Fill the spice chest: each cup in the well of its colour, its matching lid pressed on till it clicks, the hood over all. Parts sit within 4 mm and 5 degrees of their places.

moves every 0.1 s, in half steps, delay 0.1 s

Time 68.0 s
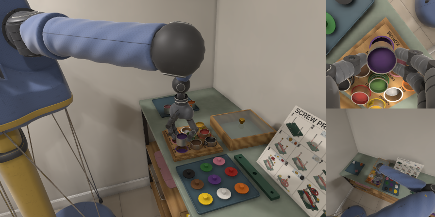C528 R516662479500600500414500551045t500466676i515534678m485533678e508533382

R497532501502500501500
R497524501
R496518500
R497514501500500500500
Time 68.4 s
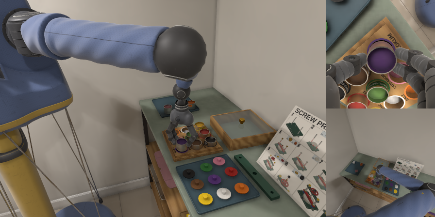C528 R516670479499600500414499551045t500466676i515534678m485533678e509535383

R497514501
R497514501
R497510501
R497504501
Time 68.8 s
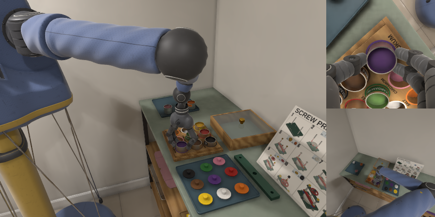C528 R516673479499600500414499551045t500466676i515534678m485533678e509537384

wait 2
Rt500507498i500494498m500495499
Rt500502500i500498500m500498500
Rt500499500i500501500m500501500
Rt500498500i500502500m500502500
Rt500497500i500503500m500503500
Rt500496500i500504500m500504500
Rt500496500m500504500
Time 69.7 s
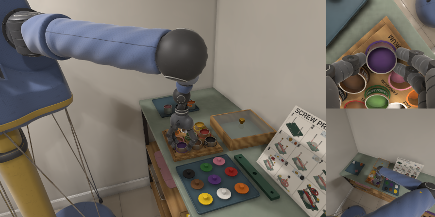C528 R516674479499600500414499551054t500461677i515538678m485537678e509537384

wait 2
R497496501m500501500
R497494501
R497480501
R498464503
